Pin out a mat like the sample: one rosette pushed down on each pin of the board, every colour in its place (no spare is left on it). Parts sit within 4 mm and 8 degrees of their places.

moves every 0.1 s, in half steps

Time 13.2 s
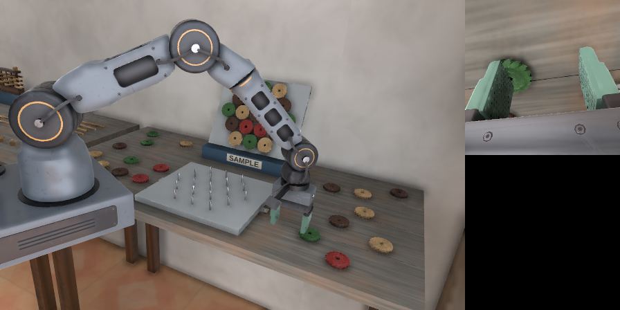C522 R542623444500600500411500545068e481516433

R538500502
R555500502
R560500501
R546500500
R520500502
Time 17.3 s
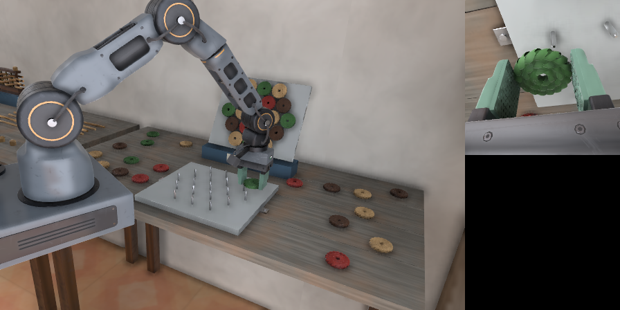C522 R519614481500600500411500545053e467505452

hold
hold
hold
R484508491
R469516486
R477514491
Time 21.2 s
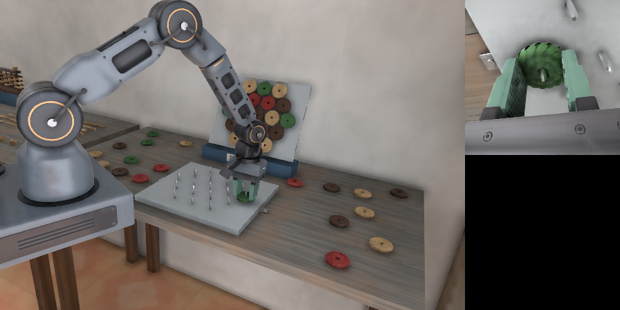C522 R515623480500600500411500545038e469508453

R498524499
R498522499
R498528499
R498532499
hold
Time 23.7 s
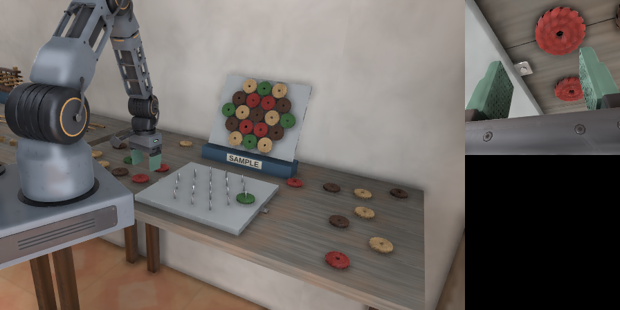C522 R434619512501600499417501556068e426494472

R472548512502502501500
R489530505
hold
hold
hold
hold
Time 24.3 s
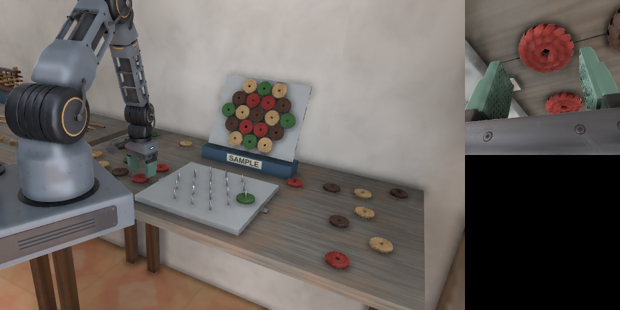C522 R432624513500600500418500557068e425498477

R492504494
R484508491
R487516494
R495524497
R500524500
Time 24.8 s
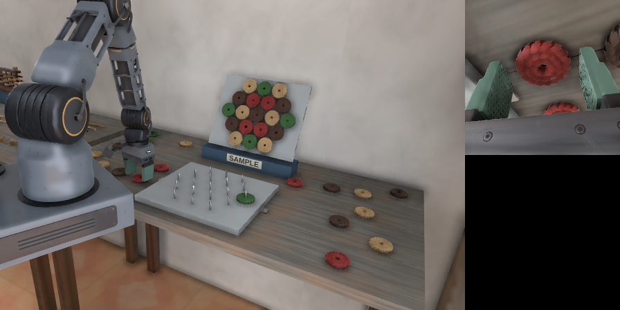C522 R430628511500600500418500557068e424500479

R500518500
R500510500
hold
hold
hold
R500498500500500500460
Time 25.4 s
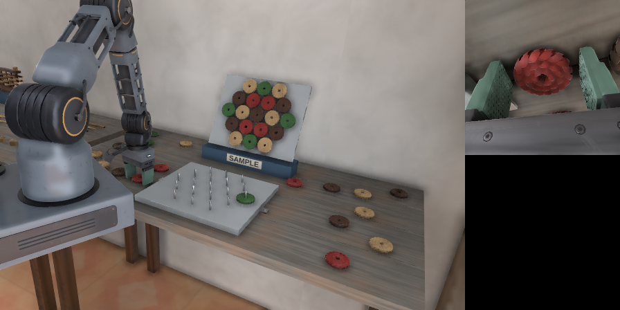C522 R430630512500600500418500557068e424502481

R500498500500500500460
R500500500500500500460
R500500500500500500460
R500500500500500500460
R501500498500500500490
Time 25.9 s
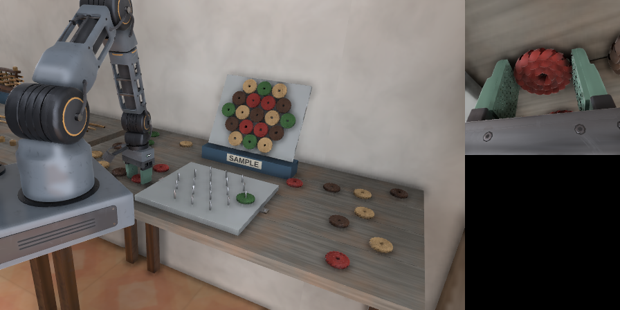C522 R430630512500600500418500557055e424502481

R501490498500500500490
R500468500500500500490
R513446499
R538428495500498500500
R563434490499496502500
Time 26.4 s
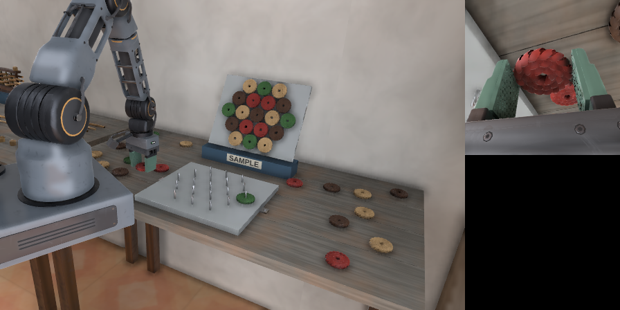C522 R435617511500600501417500556055e425494473

R584454488499494502500
R596476488498494499500
R601490487499496497500
R602500486500496500500
R603502484500494500500
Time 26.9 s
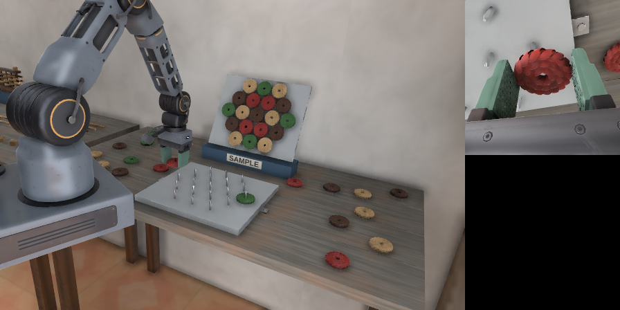C522 R462612507499600500414499551055e437492466

R603502484499494497500
R601500485499496497500
R601502487500496500500
R602504486500494500500
R590506487
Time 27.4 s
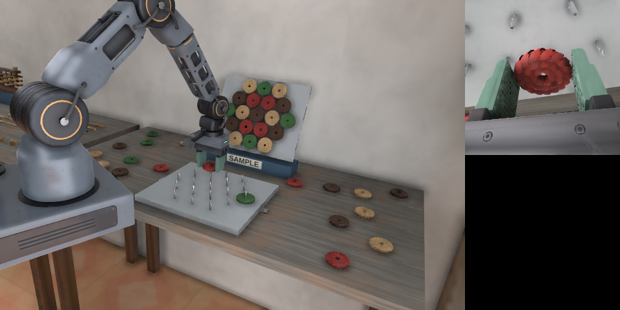C522 R490613503499600500412499547055e451498463

R570508490499496497500
R545508495
R519504496
R503502499500500500500
hold
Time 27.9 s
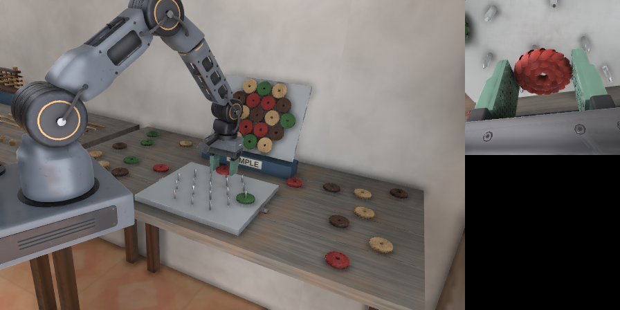C522 R498614502500600500411500546055e457502463

hold
hold
R509508494
R517516490
R513518492
R502514497
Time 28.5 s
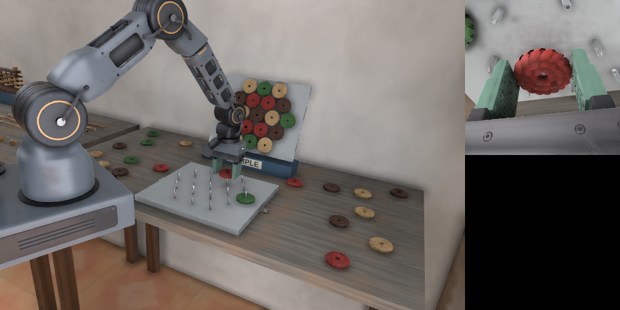C522 R501617501500600500411500546055e459505463

R500514500
R500516500
R500516500
R500516500
R498518499
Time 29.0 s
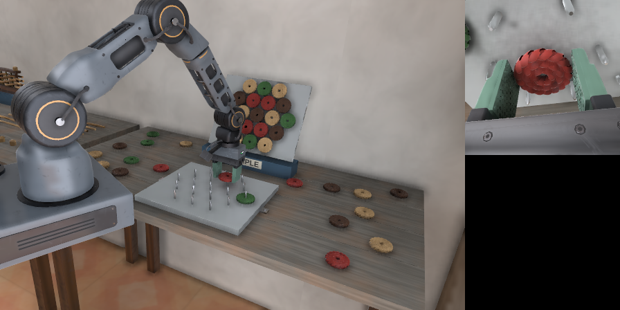C522 R501620501500600500411500546055e460506464

hold
hold
R498504499499500502510
R500500500499500502507
hold
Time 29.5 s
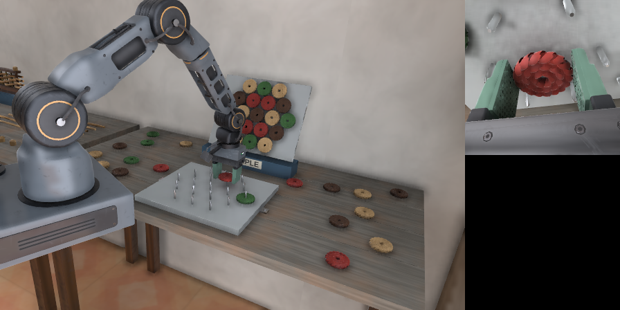C522 R501620501500600500411500546056e460507464

hold
hold
R500496500
R500482500
R500470500
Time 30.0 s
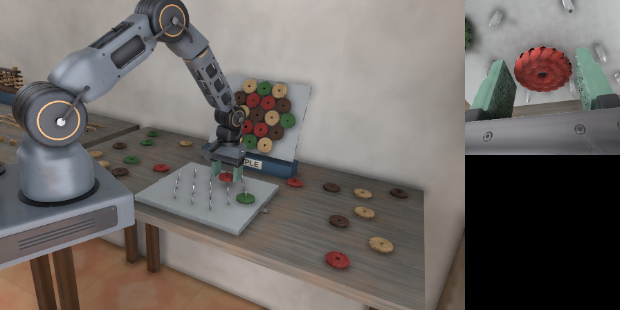C522 R501618501500600500411500546062e459506463

R500478500
R500492500
hold
hold
R500500500500500500476
hold
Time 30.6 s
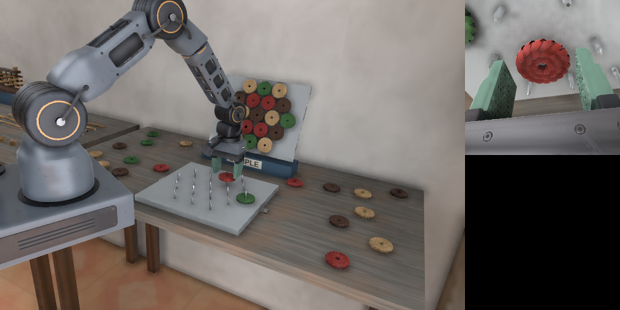C522 R501616501500600500411500546062e459504463

hold
hold
hold
hold
R500502500
R500512500
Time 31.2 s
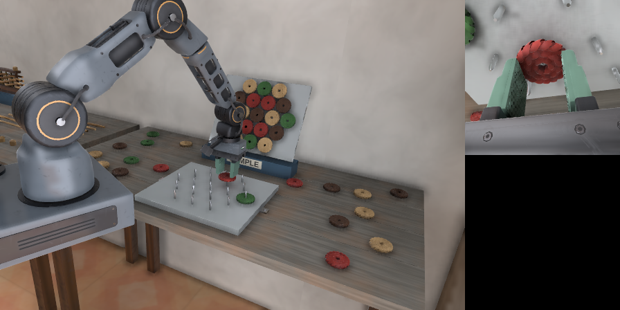C522 R501616501500600500411500546038e459504463

R500524500
R501528498
R499534497
R498544499
R498546499
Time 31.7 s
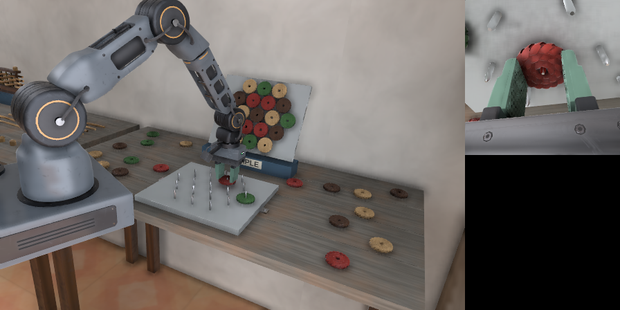C522 R501621501500600501411500546038e460507464

R497540498
R497534498
hold
hold
R499490497499500502530
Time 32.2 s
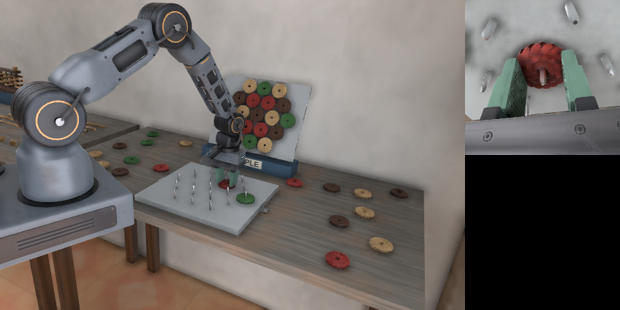C522 R501624501500600501411500546038e461509465

R493460500
R467440519
R436448536
R420472549
R416488551
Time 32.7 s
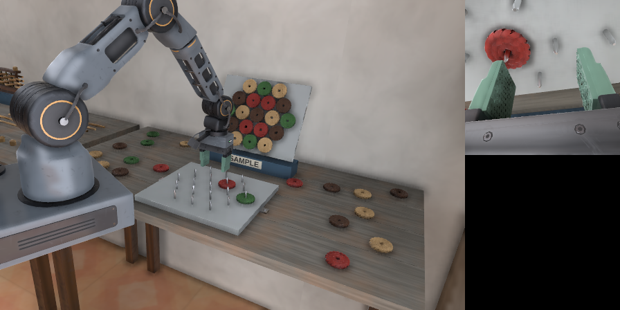C522 R489613508500600500411500546068e452500465

R413496552
R411500551
R411500551
R413500552
R413502552
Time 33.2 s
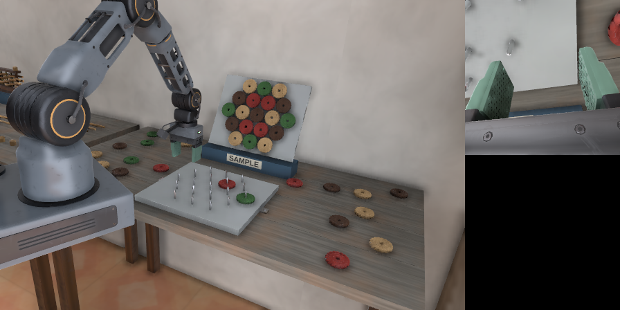C522 R464612522500600500411500546068e439499473

R413508552
R418524548
R427542542
R451550529
R474548513
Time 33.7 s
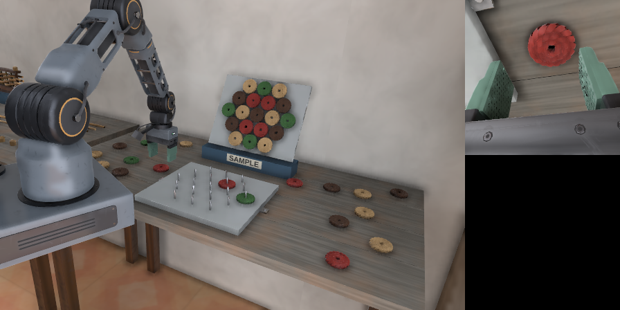C522 R444620534500600500411500546068e430505482

R489528505
hold
hold
R503500499
R502504501
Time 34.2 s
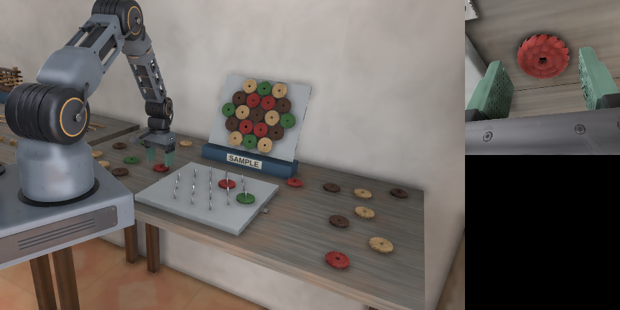C522 R442624534500600500411500546068e429508484

R500516500
R500528500
R500526500
R501520498
R500510500
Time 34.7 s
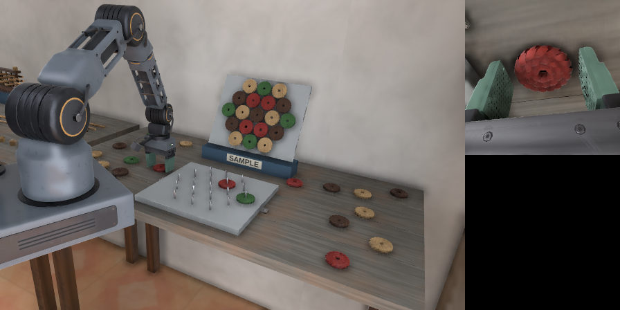C522 R442630534500600500411500546068e430512486

hold
R500500500
hold
R500500500500500500460
R500500500500500500460
R500500500500500500460
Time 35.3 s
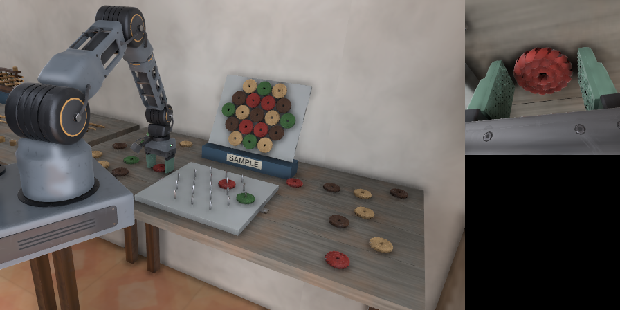C522 R442630534500600500411500546061e430512486

R501500498500500500460
R500500500500500500460
R500500500500500500490
R500496500500500500490
R500478500500500500490
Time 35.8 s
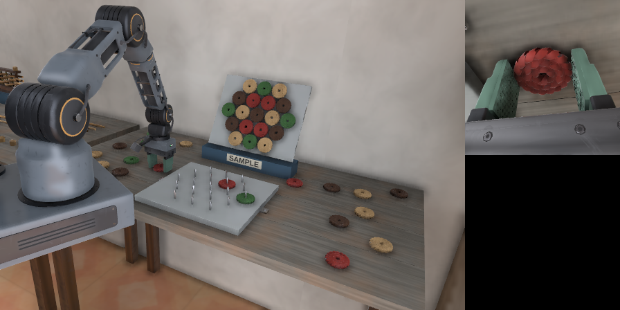C522 R442629534500600500411500546054e430512486

R504458498
R518438488
R538430477
R558444465
R571464457
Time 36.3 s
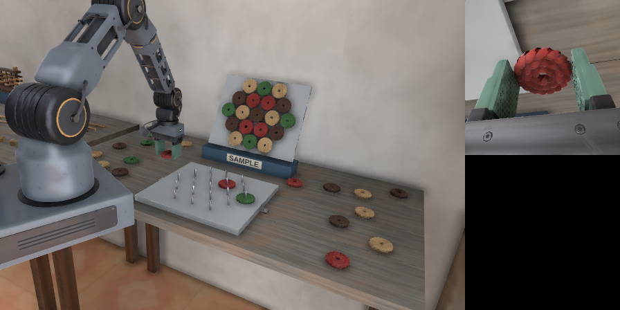C522 R452614528499600500411499546054e432501478

R578482454
R579494453
R580500451
R582500452
R582502452
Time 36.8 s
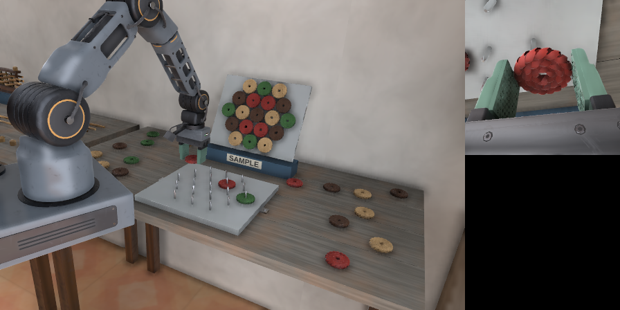C522 R475613515499600500411499546054e443499470

R579506453
R563508461
R545510473
R522508486
R508502496
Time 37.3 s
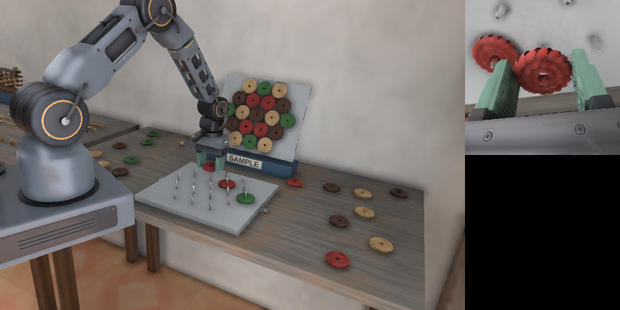C522 R487615508499600500411499546054e452501466

R500500500
hold
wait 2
R500512500
R500524500
R499524502
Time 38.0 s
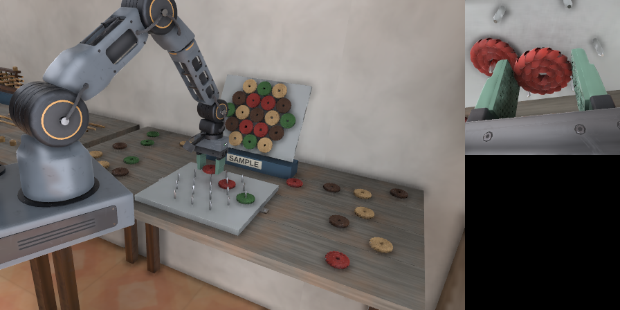C522 R487617508500600500411500546054e453502467

R499518502
R500516500
R499516497
R499518497
hold
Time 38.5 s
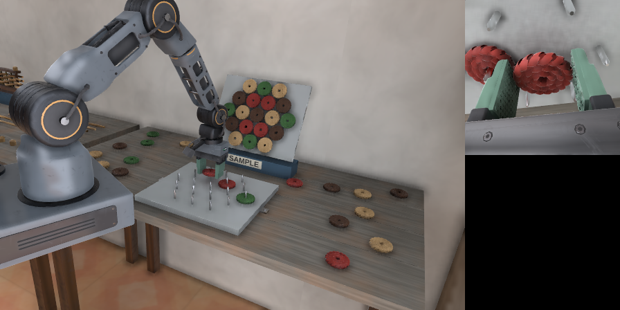C522 R487620508500600501411500545054e454504468

hold
R498504499500500500510
R500500500500500500509
hold
hold
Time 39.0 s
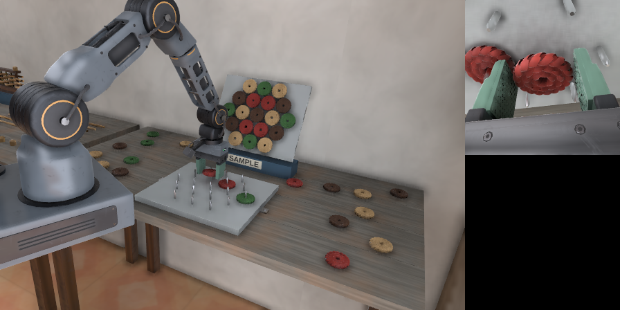C522 R487621508500600501411500545062e453504468

hold
R501496498
R501480498
R500466500
R498474499
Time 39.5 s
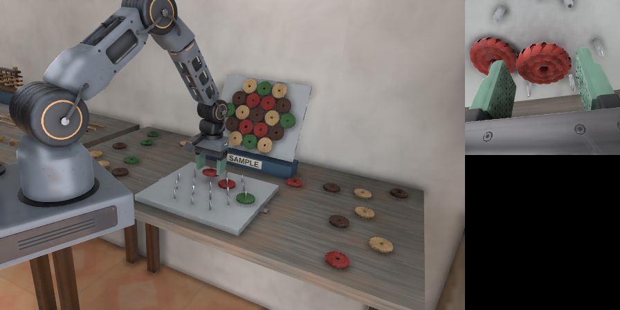C522 R488616508500600501411500545062e452502467

hold
hold
R500500500497500501476
hold
R502500501500500500500
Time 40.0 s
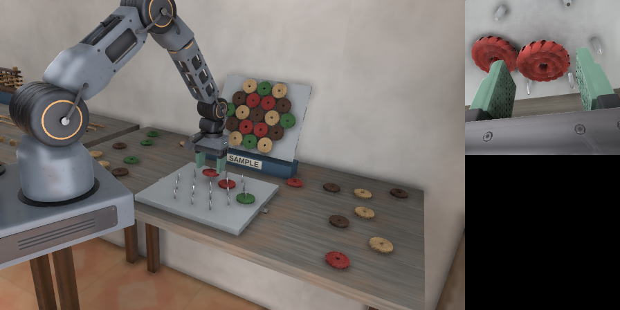C522 R487615508500600499411500545060e452501466

hold
R500500500
hold
R500502500
R500512500
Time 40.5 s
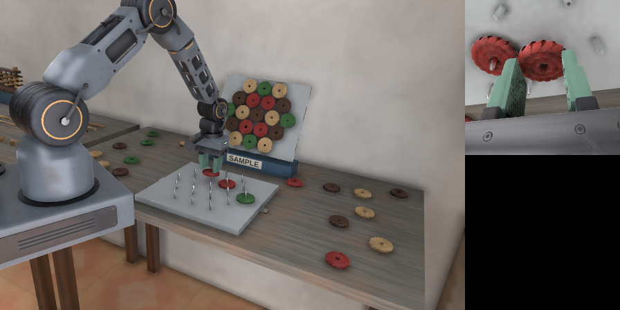C522 R488616508500600500411500546038e452502466

R498524499
R498530499
R500532500
R498544499
R498546499
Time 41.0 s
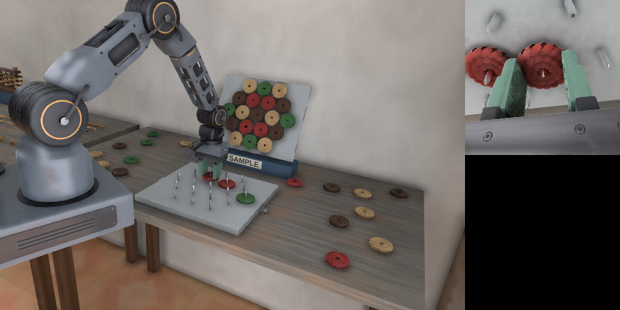C522 R488622508500600500411500546038e454505468

R498540499
R498534499
R498526499
hold
hold
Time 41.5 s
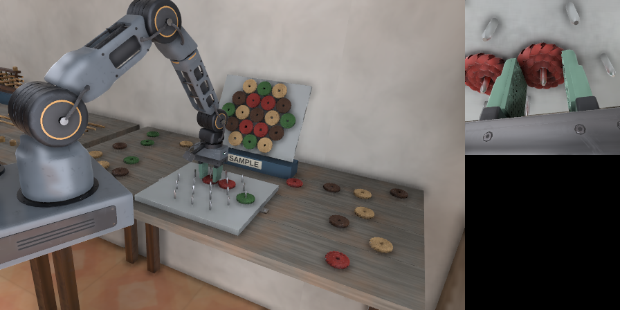C522 R488624508500600500411500546038e455507469

R498490499500500500529
R493458500
R463442508
R428450513
R409470519
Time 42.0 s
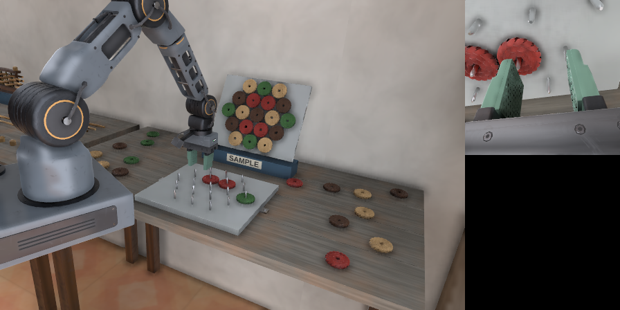C522 R476613510500600500411500545051e447499467

R403488520
R401496519
R400500518
R399500520
R400500521
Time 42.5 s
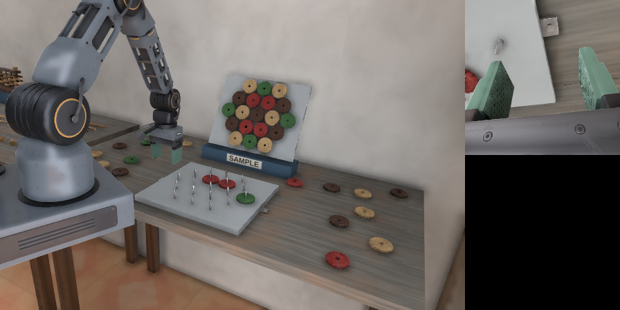C522 R449612515501600500411500546067e433493470

R400500521
R400500518
R400502518
R401508519
R406524520
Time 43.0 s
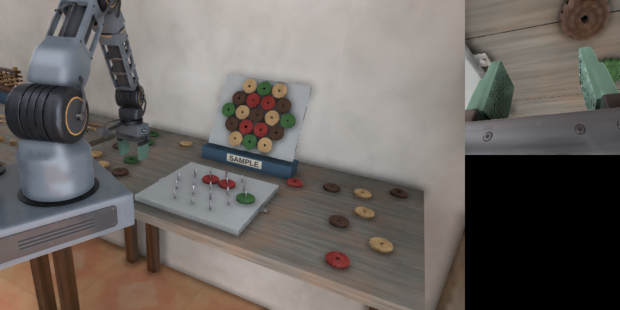C522 R424613519501600500411501546067e418493473

R417542518
R443550512
R468548507
R488530504
hold
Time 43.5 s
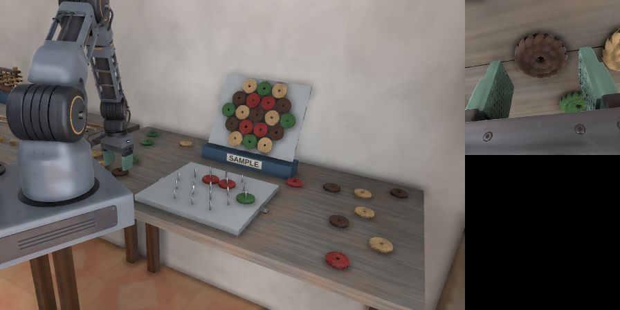C522 R410624522500600500411500546067e411501481

hold
hold
R501516498
R502530497
R502530497
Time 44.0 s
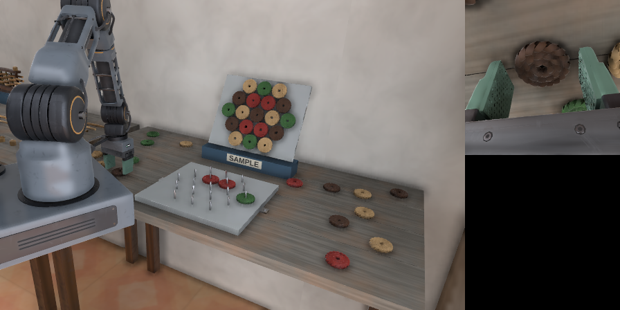C522 R410628522500600500411500546067e411503483

R501520498
R500510500
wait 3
R500500500500500500460
R500500500500500500460
R500500500500500500460
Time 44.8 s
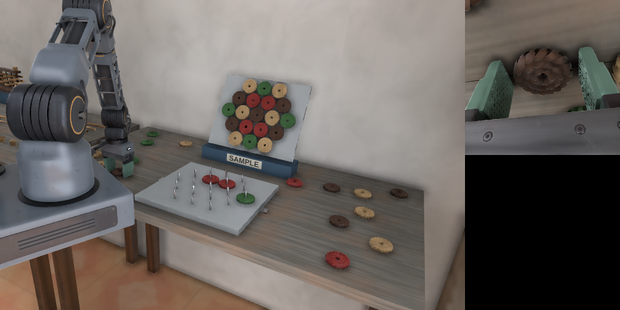C522 R410630522500600500411500546064e411505484

hold
R500500500500500500460
R500500500500500500490
R500488500500500500490
R501468498500500500490
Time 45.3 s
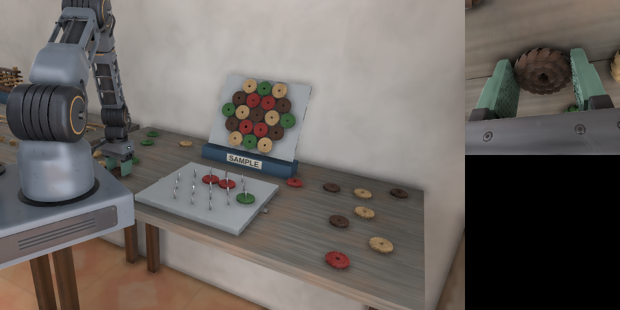C522 R410628522500600500411500546053e411504484

R513446495
R536428486
R562432477
R583454468
R594476463
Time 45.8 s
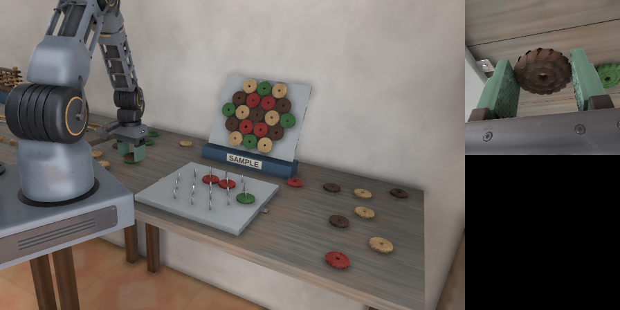C522 R425613516500600500411500546053e418492472

R598492463
R598500463
R599502462
R602500461
R602500461
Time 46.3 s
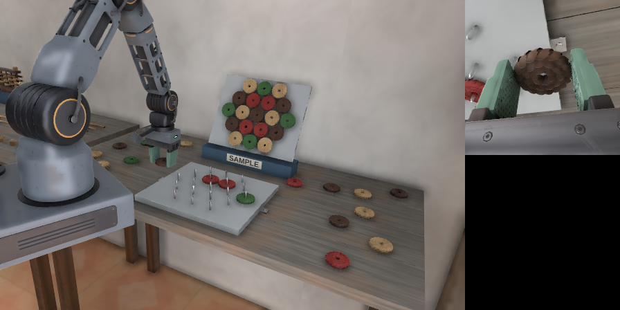C522 R453612506499600500411499546053e433491466

R599502462
R599502462
R601504463
R601504463
R589508467
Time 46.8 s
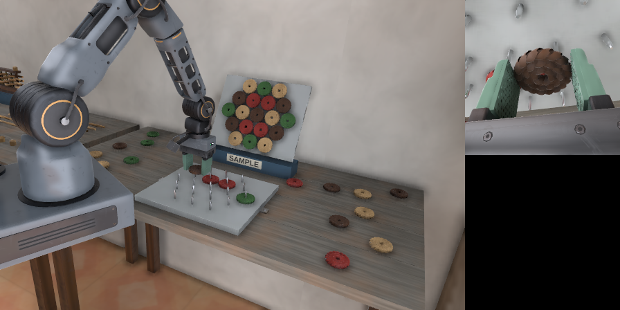C522 R480613496499600501411499546053e447493460

R570512473
R545512485
R519506494
hold
hold
hold
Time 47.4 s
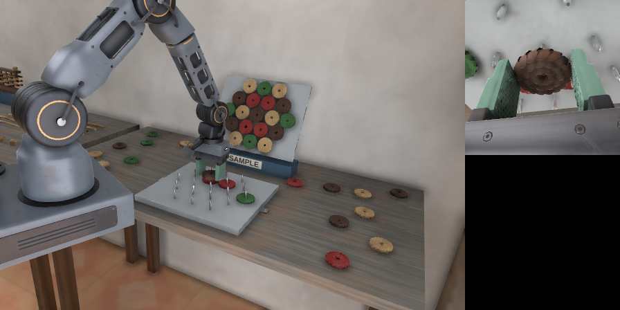C522 R488614493500600500411500546053e453496459

R500514500
R499526502
R499526502
R500518500
R500516500
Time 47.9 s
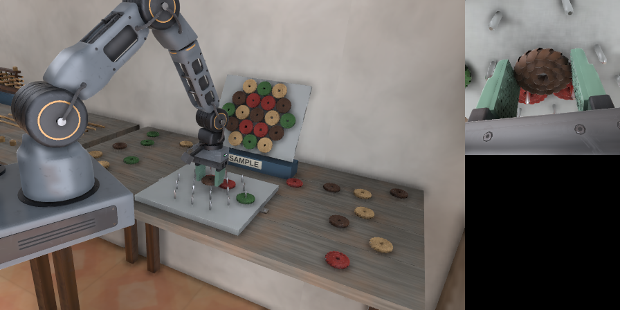C522 R488619493500600500411500546053e455499461

R500516500
R500518500
hold
hold
R498506499499500502510
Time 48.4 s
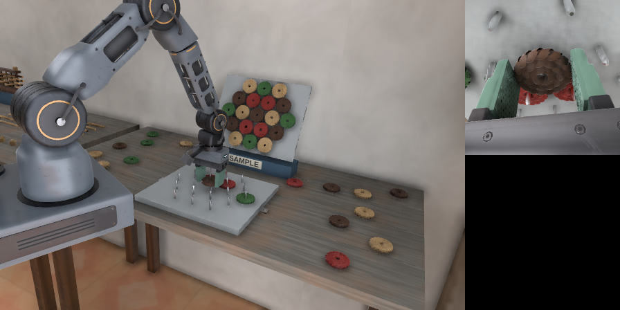C522 R488620493500600501411500546053e455500461

R500502500499500502509
R500500500
hold
hold
R500496500
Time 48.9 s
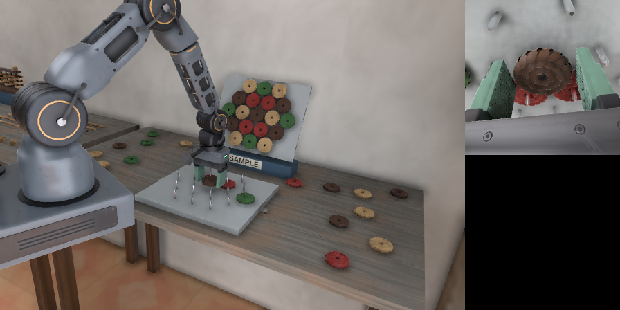C522 R488620493500600500411500546062e455500461

R500486500
R500476500
R500482500
hold
R500500500
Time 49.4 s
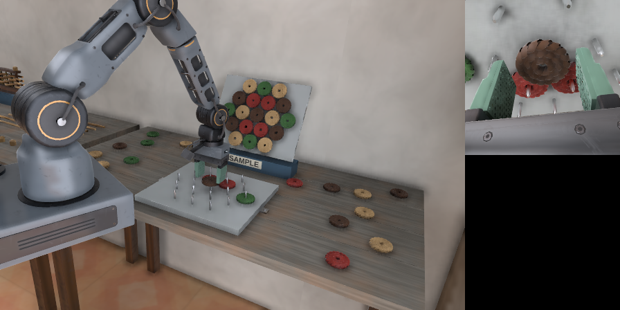C522 R488617493500600500411500546062e454497460

hold
R500500500500500500476
R500500500
hold
hold
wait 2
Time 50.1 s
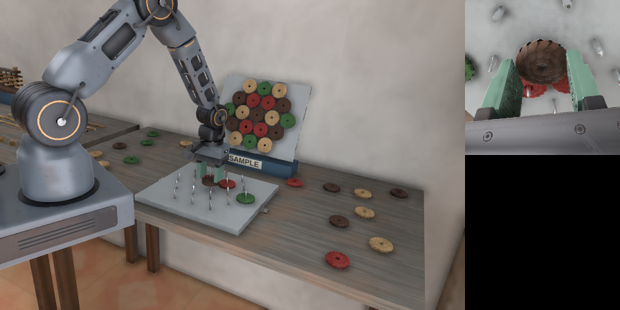C522 R488616493500600500411500546042e454497460

hold
hold
R500502500
R500516500
R500532500
R500540500
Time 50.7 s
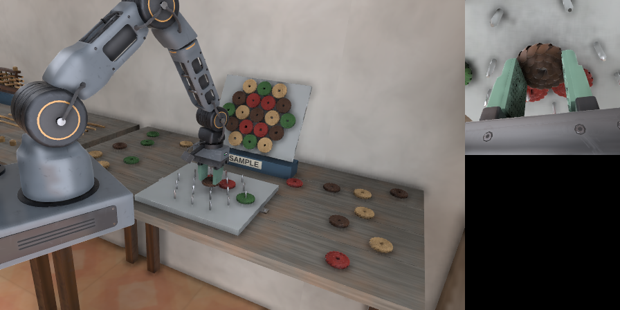C522 R488618493500600500411500546038e455499461

R498550499
R498546499
R498534499
R498524499
hold
